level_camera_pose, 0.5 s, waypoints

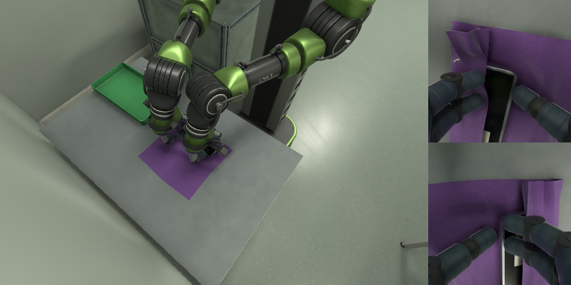R -104 597 373, 19 95 24, 60 -31 74, 6, tips 0 -12 144, 12 11 146, -12 11 146. L -19 598 314, 16 97 21, -61 26 -75, 25, tips 0 20 144, 12 -22 146, -12 -22 146. Base. Camera 619, 0 87 49, 100 0 0
R474649343519595524560469574006t500500500i500500500m500500500 L495650329516597521439526425025t500500500i500500500m500500500 B500500500

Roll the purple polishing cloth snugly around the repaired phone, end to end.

R473649342519595523560470574012t500496501i500503501m500505502 L494649326520595524440531426016t500496499i500505499m500505499
